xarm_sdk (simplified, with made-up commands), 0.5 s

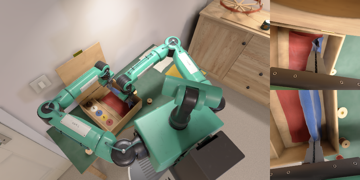R 410 61 133, 3 -9 -100, 34 -93 10, 2. L 586 124 125, 4 -10 -99, 34 -93 11, 2. Base. Camera -95 275 1019, 51 -27 -82, -49 -87 -2
right.set_servo_cartesian([409.9, 61.2, 132.9, 174.4, 0.4, 20.2])
right.set_gripper_position(17)
left.set_servo_cartesian([586.0, 124.1, 124.9, 173.8, -0.1, 20.0])
left.set_gripper_position(17)
base.move(0.0, 0.0, 0.0)

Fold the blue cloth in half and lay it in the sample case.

right.set_servo_cartesian([411.4, 56.9, 135.1, 174.3, 0.4, 20.2])
right.set_gripper_position(0)
left.set_servo_cartesian([588.1, 121.0, 128.2, 173.6, -0.1, 20.0])
left.set_gripper_position(0)
